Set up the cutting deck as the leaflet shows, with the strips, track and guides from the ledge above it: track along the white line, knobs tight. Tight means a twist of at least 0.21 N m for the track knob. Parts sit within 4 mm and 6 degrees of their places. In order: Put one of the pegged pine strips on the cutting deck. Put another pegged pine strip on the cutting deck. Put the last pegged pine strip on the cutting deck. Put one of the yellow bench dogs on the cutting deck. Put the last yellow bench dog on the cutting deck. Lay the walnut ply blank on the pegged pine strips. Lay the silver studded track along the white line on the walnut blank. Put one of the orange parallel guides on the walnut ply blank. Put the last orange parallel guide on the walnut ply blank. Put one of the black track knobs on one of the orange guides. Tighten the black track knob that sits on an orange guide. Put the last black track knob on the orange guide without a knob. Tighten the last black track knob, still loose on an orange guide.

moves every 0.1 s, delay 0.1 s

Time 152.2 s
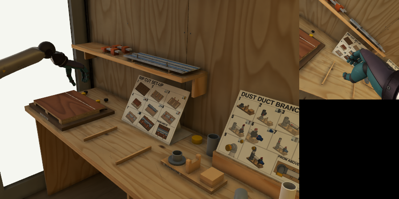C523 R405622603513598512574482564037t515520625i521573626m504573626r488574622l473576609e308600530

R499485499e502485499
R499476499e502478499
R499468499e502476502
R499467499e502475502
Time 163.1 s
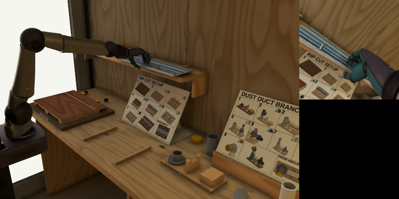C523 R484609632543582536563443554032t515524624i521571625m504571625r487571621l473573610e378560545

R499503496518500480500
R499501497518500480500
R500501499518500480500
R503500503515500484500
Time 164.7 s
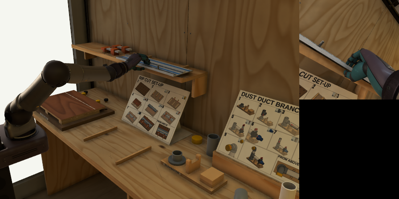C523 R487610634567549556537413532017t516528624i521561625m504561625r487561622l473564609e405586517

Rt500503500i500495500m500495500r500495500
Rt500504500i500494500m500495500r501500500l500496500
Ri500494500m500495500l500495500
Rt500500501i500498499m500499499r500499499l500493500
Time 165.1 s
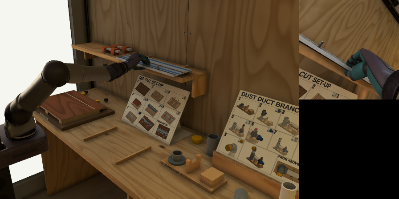C523 R487610634567549556537413532009t515532624i521556626m504556626r487558622l472558609e405586517

Rt501512497i499492497m501497498r500498499
Rt503525490i499486493m501494496r500497499
Rt504532485i499482491m501491495r501496499
Rt503528486i499482491m500490495r501495498
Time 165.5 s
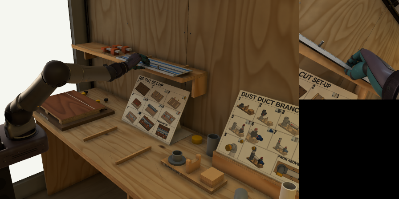C523 R487610634567549556537413532004t515536623i521555625m504555625r487558621l472552609e406586517

Rt503528487i497481492m500488495l501497499
Ri494482492
Rt503529487
hold
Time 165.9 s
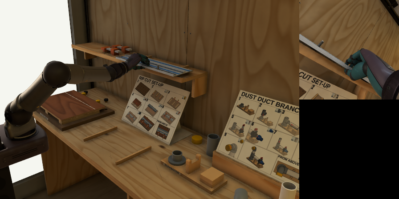C523 R487610634567548556536412531004t516535623i525553625m503555625r488557621l473551609e406587517

hold
R498497500501500498500
R498495499503499494500
R497493499505499491500
R498491499506499489500
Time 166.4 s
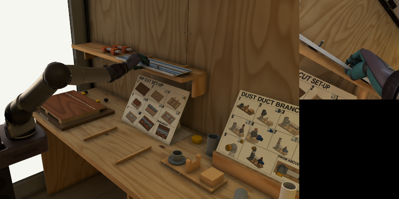C523 R487610634568546557534411531003t516535623i525553625m503554625r488556621l473551609e407589516

R497490499506499488500
R497489499507499488500i495482491m501493496l501499500
R497488498507498487500
R496486497508498486500
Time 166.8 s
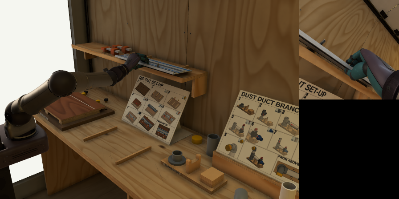C523 R487607634572534560522406526001t516535623i523552625m504551624r488555620l473550609e411596514

R494484494508498485500i499483492m501494497r500499500
R491483492508498486500e510527491
R485484487506499489500e502519486
R479488482504499492500e494509482
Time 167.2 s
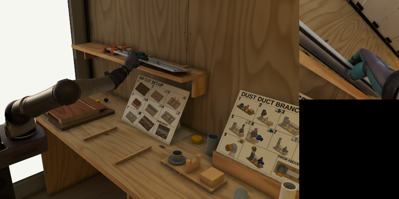C523 R486603633575518564508402519002t516536623i518554625m504552625r488555620l473550609e415604511

R474491478e486500478
R473492476
R479494482501500499500
hold
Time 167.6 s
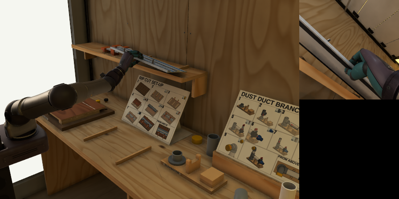C523 R479599627575511565501401516002t516536623i517555625m504552625r488554620l474549609e412605505

hold
R498499500t502527488i502480491r500499500l499499500
hold
hold
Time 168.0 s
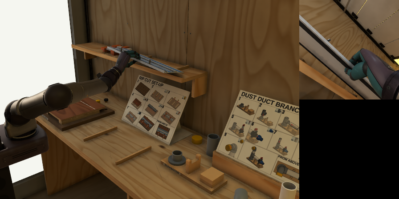C523 R477599624575512565502401516002t517536623i521555626m504552625r488554620l473549609e409604503

Rt500528487r500498499l501500500 B498502500
R498498499501500499500 B493506500
B486513500
Rt500528488l502498499 B479520500
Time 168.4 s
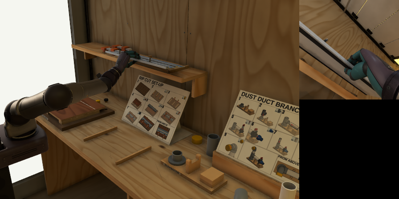C523 R476599624575512565502401516002t517536623i524554626m504552625r488554621l473551610e408604503

B472526500
B465532500
B460537501
R498498500 B455542501
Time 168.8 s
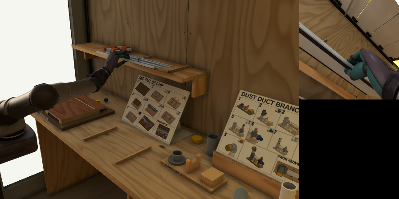C523 R460599625575511565501401515002t517535623i524553625m504552625r488554621l474550609e393604503

B452545500
Rm500495497l502498499 B449547500
B448548500
B448549501
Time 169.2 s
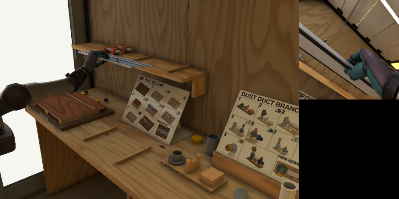C523 R433599626575511565501401515002t517535623i524553625m504552625r488554620l474550609e366604504

B449549500
B450547500
Rt499529487i496481490 B453544500
B457540501
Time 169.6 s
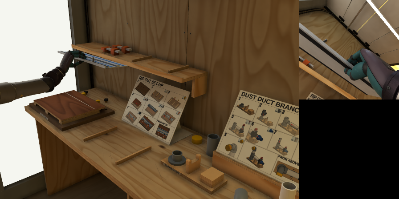C523 R404599627575511565501401515002t517535623i524553625m504552625r488554620l474550609e337604505

B462535501
Rt500528488i500482492r500497499l502499499 B467530500
B474524500
B481518500
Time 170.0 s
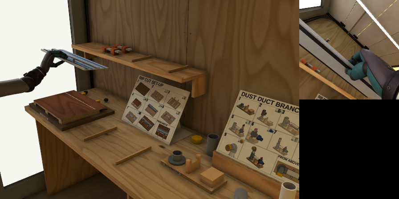C523 R381599628575511565501401515002t515536623i518554625m504552625r488554620l475550609e315604506

Rt502527488l500500499 B488511500
hold
Ri503480491l498501500
hold
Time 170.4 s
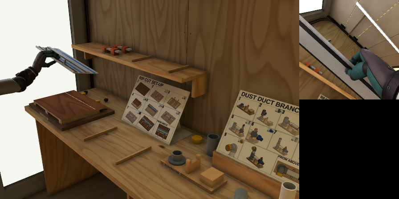C523 R373599628575511565501401515001t514536623i517554625m504551624r488553620l475550608e307604506

hold
hold
hold
hold
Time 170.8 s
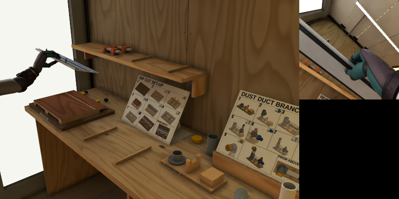C523 R374599628575511565501401515001t515536623i520554625m504551624r488553620l474552609e307604506

R497501501
R489514505502500498500
R479530510503500496500t500527488m500497498r501497499
R471543515503500495500
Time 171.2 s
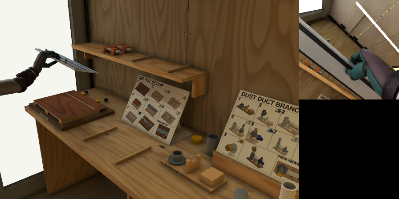C523 R373601629575510565501401515001t515536623i520554625m504551624r488553620l474552609e309607507

R467549517503500494500e526535515
R466550518504500494500e528540518
R466551518504500494500e528543522
R466551518504499495500e526544524
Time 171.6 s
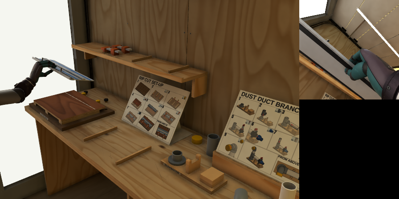C523 R364614633576505565496401512001t515536623i520554625m504551624r488553621l474552609e315615510

R466551519504499495500e525544528
R467550520504499495500e523545531
R467550522504500494500e522545536
R468549526503500494500e520548540
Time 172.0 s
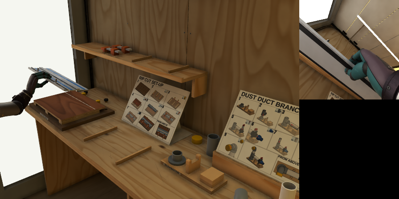C523 R354630639576498565491401508001t515536623i520554625m504551624r488553621l474552609e323628518

R468548528503500494500
R469546531503500495500
R470546533503500495500
R472544536503500496500
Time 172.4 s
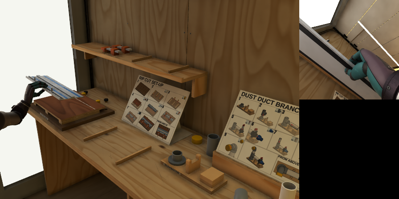C523 R344648649575491565484401504001t515536623i520554625m504551624r488553621l474552609e330647535

R473543538503499495500m501497499r500496498
R473541540503499496500
R474541541503499495500e495542554
R474540541503500496500
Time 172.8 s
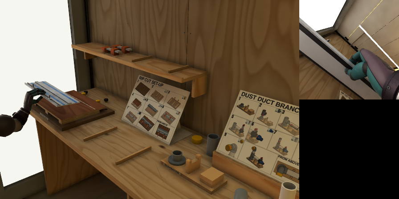C523 R337660660575486565480402502001t515536623i520554625m504551625r488553620l474552609e331656547

R475540540503500496500
R477538535502500496500
R481537529502500497500
R487536518
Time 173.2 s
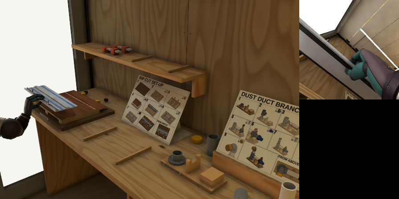C523 R329673673574481565476403499001t515536623i520554625m505551625r488553620l474552609e328668564

R493532509e489517521
R497522503e494509513
Re497503508
hold
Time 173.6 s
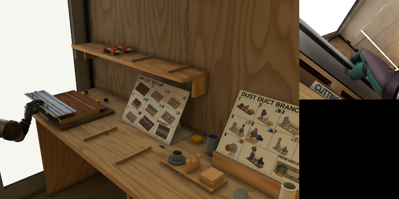C523 R326684677574480565475403498001t515536623i520554625m505551625r488553620l474552609e324675572

hold
hold
hold
Rt499526489m500498499r501495498l500498499
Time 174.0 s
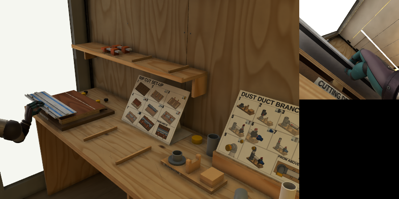C523 R326685678574480565475403498001t515536623i520554625m505551625r488553620l474552609e324675572

R500498499
R501498499
hold
hold
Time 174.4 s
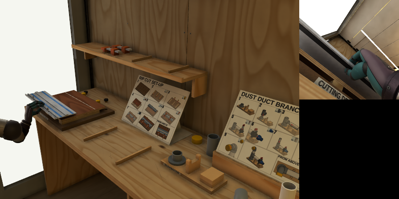C523 R326685678574480565475403498002t515535623i520554625m505551625r488552620l474551608e324675572

hold
R500504500501499498500e499499505
R499510500e498499509
R499515501501498497500
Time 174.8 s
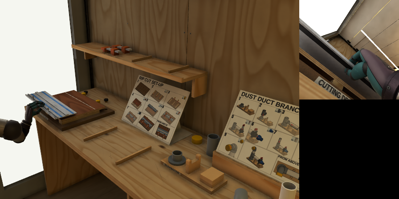C523 R326685678573480565475403498002t515536623i520554625m505551625r488552620l474551608e324675572

R499516501
R499514501500499498500
R499510501e497501509
R500507500e498499508
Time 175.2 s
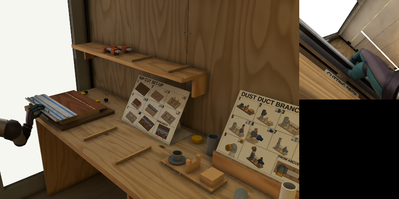C523 R326691678572478566473404498002t515535623i520554625m505551625r488552620l473551608e323676575

R500506499t499520492i500486493m500499499r500497498
R500504499t500507498i500495498m500499500r500499499l500499500
Rt500499500i499501500m500501500r500501500l500501500
Rt500497500i499503500m500504500r500504500l500502500
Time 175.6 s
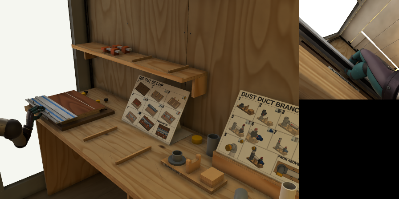C523 R326693678572478566473404498003t516534623i521554625m505551625r488552620l474550608e322676577

Rt499496500i499505500m500506500r500505500l500505500
Rt499488500i500516500m500516501r500511501l499517501
Rt499487500i500513500m500512500r500510501l499513501
R500500499t500493500i501509500m500511500r500511501l500509501
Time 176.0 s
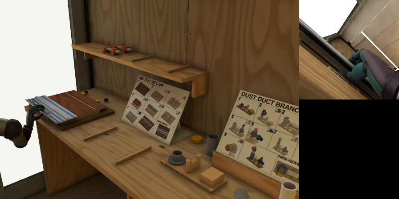C523 R326693678572478566472404497027t515524624i520567625m505564625r488563621l473564609e322676578

Rt500500501l500507500
Rt501501501
Rr499502500l499505500
Rm499500500
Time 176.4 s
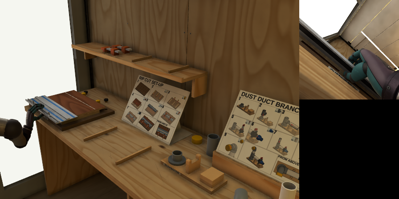C523 R326693678572478566473404498029t515525624i521569625m505569625r488569621l473571609e322676577

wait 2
R498499499499500504500t500502500i500499500r500498500l500498500
R495498498498500509500t501507499i500497500m500499500
R493497496497501513500t501512498i500494499m500498500e503496496
R491497495497501515500t501512497i500494499m500497499e503496496
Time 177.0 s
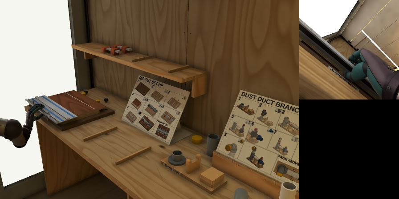C523 R326693678573481566476403499026t515527624i521568625m504569625r487568621l472571609e323676577

R491497495497501515500t499495501i500501500m500499500
R491497495497501515500t499493501
R491496495497501515500t499491502i500504501
R492497495497501514500t500497501
